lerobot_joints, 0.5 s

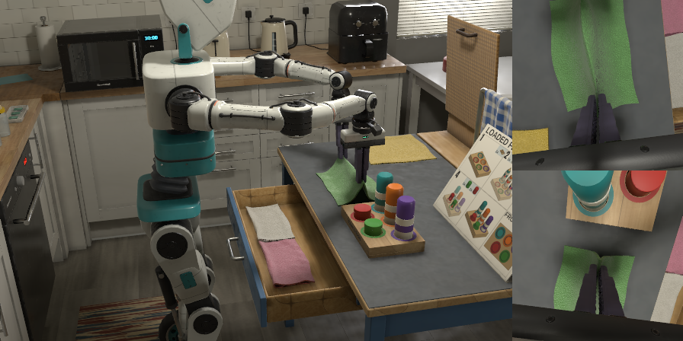R joints 90 27 -95 66 -88 85 -53, 584 -195 940, 1 0 -100, -100 -2 -1, 5. L joints 88 6 -91 52 96 -80 -43, 582 2 939, 0 -18 -98, -100 -2 0, 5. Torso joints 398. Base. Camera 3 -1851 1776, 13 90 -42, 99 -16 -3
{"right_j1.pos": 89.9, "right_j2.pos": 27.3, "right_j3.pos": -94.7, "right_j4.pos": 65.8, "right_j5.pos": -88.4, "right_j6.pos": 85.3, "right_j7.pos": -52.7, "right_grip.pos": 4, "left_j1.pos": 87.5, "left_j2.pos": 5.5, "left_j3.pos": -91.5, "left_j4.pos": 51.9, "left_j5.pos": 96.2, "left_j6.pos": -79.6, "left_j7.pos": -43.3, "left_grip.pos": 4, "t1.pos": 398.4, "forward.pos": 0.0, "left.pos": 0.0, "turn_left.pos": 0.0}

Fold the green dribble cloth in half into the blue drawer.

{"right_j1.pos": 93.2, "right_j2.pos": 27.4, "right_j3.pos": -93.4, "right_j4.pos": 66.1, "right_j5.pos": -86.6, "right_j6.pos": 89.3, "right_j7.pos": -52.6, "right_grip.pos": 5, "left_j1.pos": 91.3, "left_j2.pos": 6.5, "left_j3.pos": -91.0, "left_j4.pos": 54.1, "left_j5.pos": 98.4, "left_j6.pos": -82.5, "left_j7.pos": -41.7, "left_grip.pos": 5, "t1.pos": 400.1, "forward.pos": 0.0, "left.pos": 0.0, "turn_left.pos": 0.0}
